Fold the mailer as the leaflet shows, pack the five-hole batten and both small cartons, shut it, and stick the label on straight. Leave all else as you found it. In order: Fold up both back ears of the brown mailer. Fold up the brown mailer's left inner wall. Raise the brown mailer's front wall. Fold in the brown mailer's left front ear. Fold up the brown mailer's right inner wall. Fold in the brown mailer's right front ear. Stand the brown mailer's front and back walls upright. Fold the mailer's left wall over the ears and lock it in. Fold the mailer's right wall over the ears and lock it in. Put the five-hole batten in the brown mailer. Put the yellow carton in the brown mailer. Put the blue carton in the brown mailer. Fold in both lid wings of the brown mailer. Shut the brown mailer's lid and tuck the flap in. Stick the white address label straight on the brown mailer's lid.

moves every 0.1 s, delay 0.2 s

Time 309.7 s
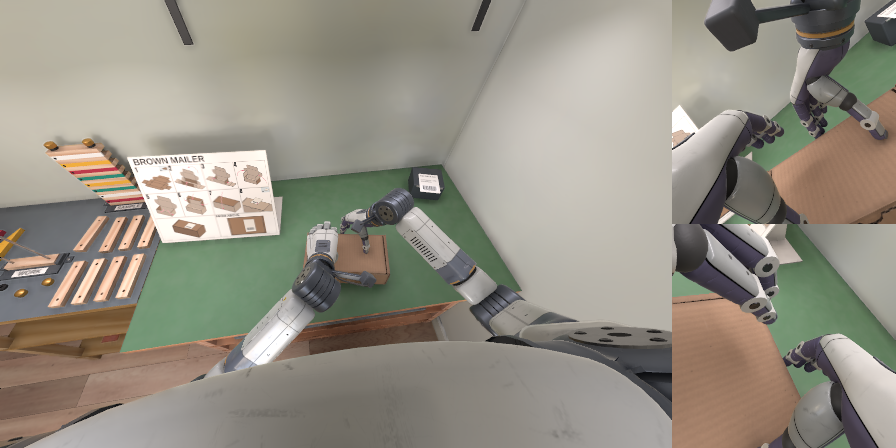C554 R514654345496598479439514578096t515491623i521598626m504606625r488607621l472604602e586621278 L495640329501594534496534406096t515512623i521395624m504393626r488393622l472396602e434634239 E491554

hold
Ri500501500
hold
Rt502501500
hold
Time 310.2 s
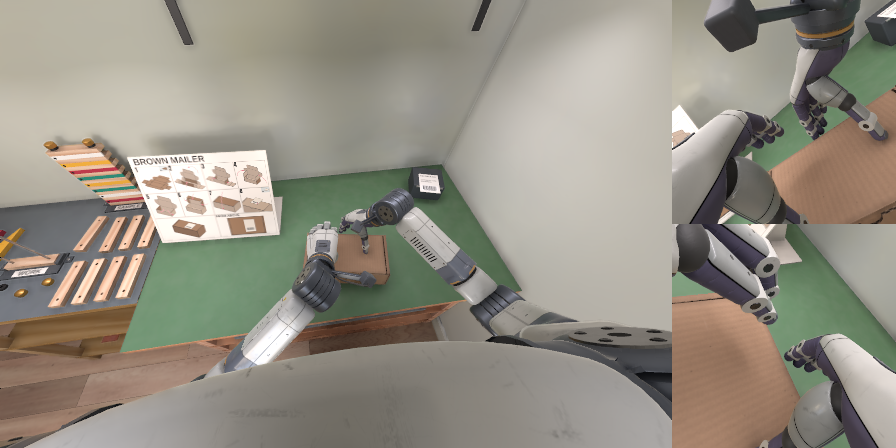C554 R514654345496598479439514578096t515491623i521606624m504606625r488607621l472604602e586621278 L495640329501594534496534406096t515512623i521395624m504393626r488393622l472396602e434634239 E491554

hold
hold
hold
Rt501501500
hold
Rt500501500
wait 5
Rt500502501
hold
hold
Rt500502500
hold
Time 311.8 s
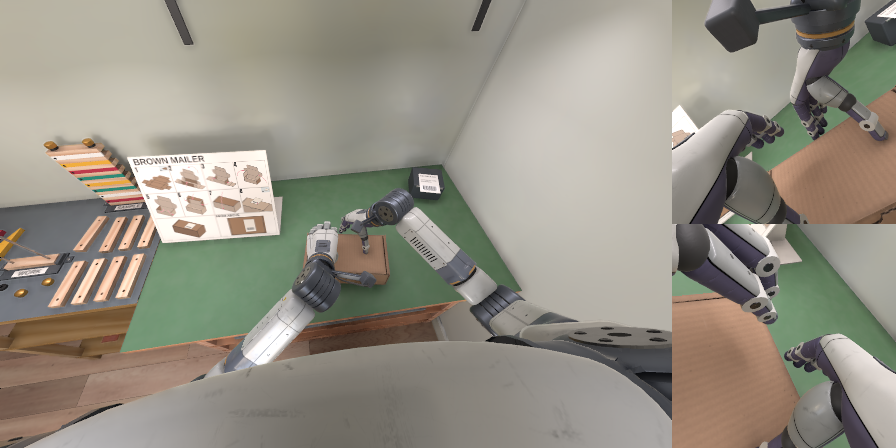C554 R514654345496598479439514578096t516490623i521605624m504606625r488607621l472604602e586621278 L495640329501594534496534406096t515512623i521395624m504393626r488393622l472396602e434634239 E491554

hold
hold
hold
Rt499502501
hold
hold
Rt499502500
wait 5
Rt500502501
hold
hold
Rt500502500
hold
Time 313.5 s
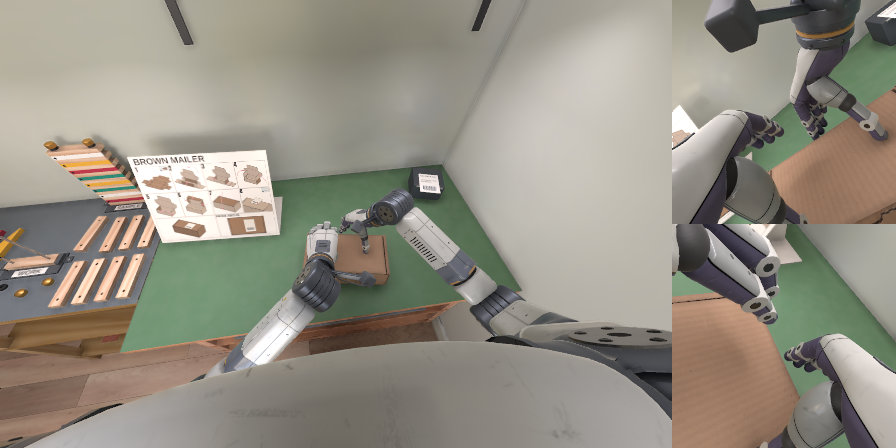C554 R514654345496598479439514578096t516491623i521605624m504606625r488607621l472604602e586621278 L495640329501594534496534406096t515512623i521395624m504393626r488393622l472396602e434634239 E491554

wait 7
L499500504
L499501509
L499504514
L499507516
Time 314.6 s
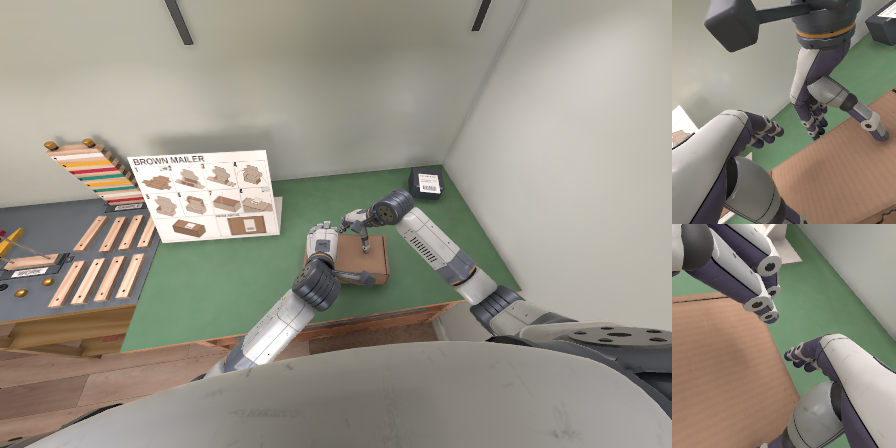C554 R514654345496598479439514578096t516490623i521605624m504606625r488607621l472604602e586621278 L495640329501594534496534406096t515512623i521395624m504393626r488393622l472396602e434634239 E491554

L499511513
L499514508
R500499501t499502501 L500515503
R500497501 L500513501
